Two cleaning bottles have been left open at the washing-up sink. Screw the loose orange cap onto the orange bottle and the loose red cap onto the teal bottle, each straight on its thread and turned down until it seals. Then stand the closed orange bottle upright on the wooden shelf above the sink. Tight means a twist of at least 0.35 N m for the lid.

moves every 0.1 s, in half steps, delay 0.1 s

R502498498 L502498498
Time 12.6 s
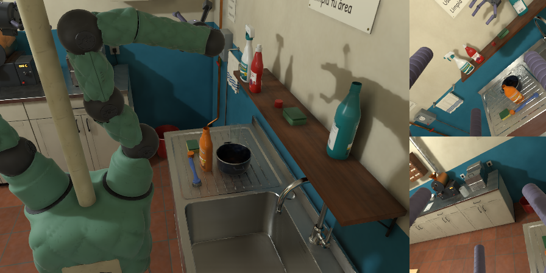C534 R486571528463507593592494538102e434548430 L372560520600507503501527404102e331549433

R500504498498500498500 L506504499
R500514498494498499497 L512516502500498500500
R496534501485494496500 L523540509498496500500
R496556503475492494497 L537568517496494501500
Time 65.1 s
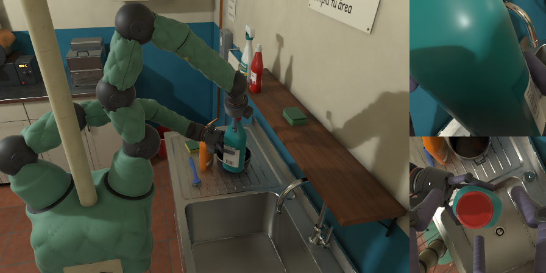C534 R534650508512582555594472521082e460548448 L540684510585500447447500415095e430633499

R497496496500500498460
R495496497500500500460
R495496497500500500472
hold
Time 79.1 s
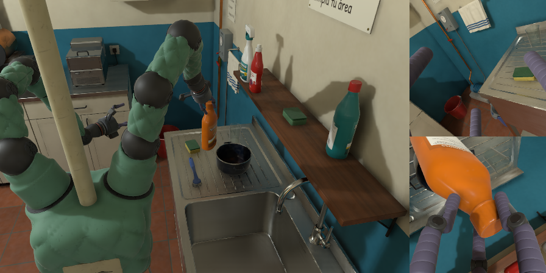C534 R510672577529584545449473582045e488564481 L414683574566500575575500434102e346603509

R564354468502514500500
R564354468502514500500
R566354468502514500500
R566352470502514498500
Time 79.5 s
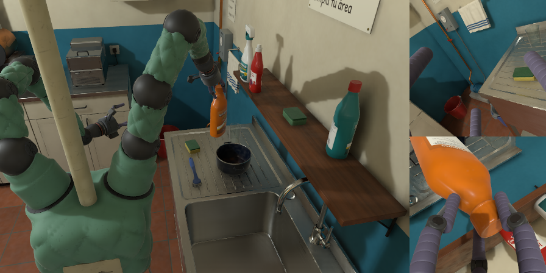C534 R522646571532585542457473586045e487554467 L414683574566500575575500434102e346603509

R564352468502514498500
R564352468502514498500
R564354468502516498500
R566358468502516498500
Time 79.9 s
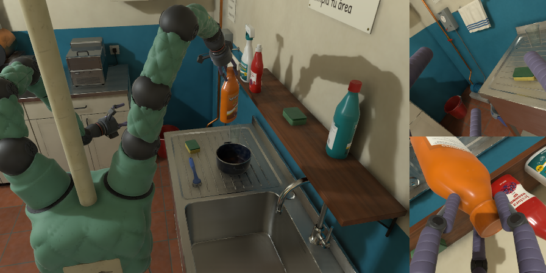C534 R532626568535585540463473589045e486552461 L414683574566500575575500434102e346603509

R568364470502514498500
R575384473502514500500
R584406478502514498500
R595438484502516498500
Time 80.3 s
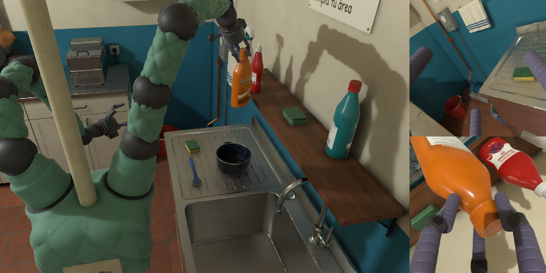C534 R544604563538585537471473592045e486550459 L414683574566500575575500434102e346603509

R606464491502516498500
R614482494502516498500
R617492495502516498500
R608500494501514496500
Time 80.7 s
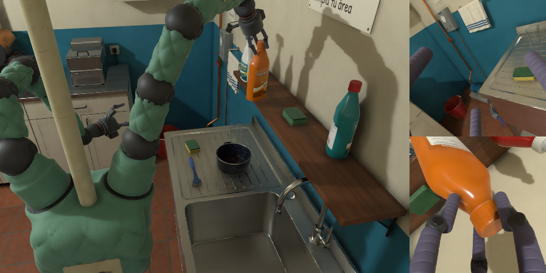C534 R562598562541585533479473594045e490552467 L414683574566500575575500434102e346603509

R594508494501512496500
R570516494501510496500
R546522495502508498500 L495496495
R521524495
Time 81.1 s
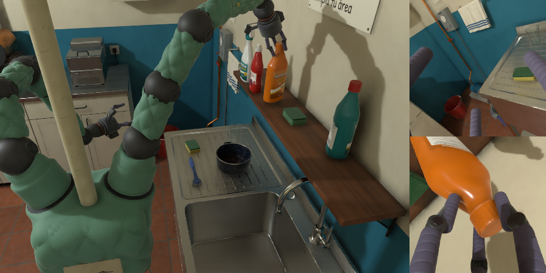C534 R580601562544585530487473596045e498558476 L415683574566500575575500434102e346602509

R505522495
R499514494
R497506494
hold
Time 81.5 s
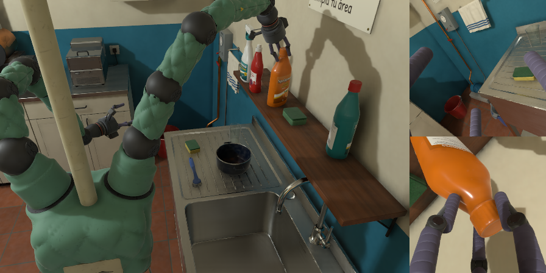C534 R582606562545584529488473596045e498559477 L414683574566500575575500434102e346602509

hold
hold
R498504498500500500536
R497502496
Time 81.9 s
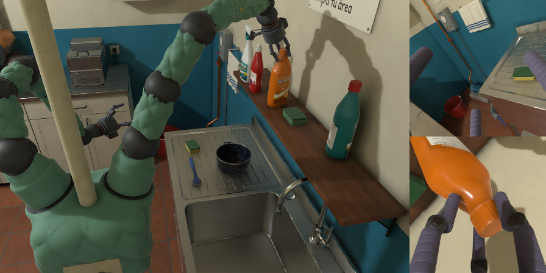C534 R582606562545584530488473595045e498559476 L414683574566500575575500434102e346603509

hold
hold
hold
hold
